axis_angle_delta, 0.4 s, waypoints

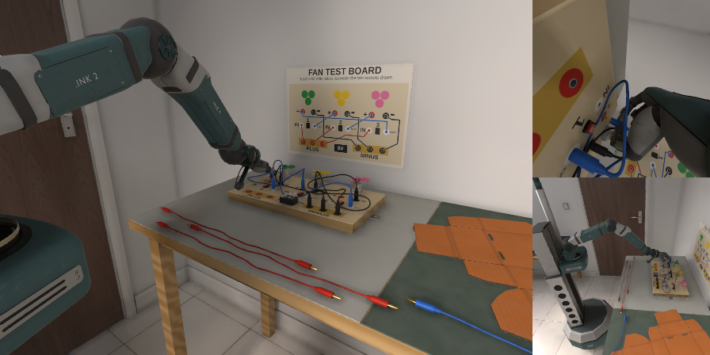R 843 -119 54, 58 -64 -50, 74 67 0, 0, tips 17 36 107, 20 55 109, 7 45 62. Base. Camera -124 -415 364, 90 30 -31, 31 -95 -3

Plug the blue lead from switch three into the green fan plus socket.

position: -0.5 0.3 -0.2; rotation: 0.40 -0.16 0.90 0.2; gripper: 0.0; thumb: 0.1 0.9 -0.5; index: 0.0 -0.8 -0.5; middle: 0.0 0.0 0.0
base: 0.0 0.0 0.0
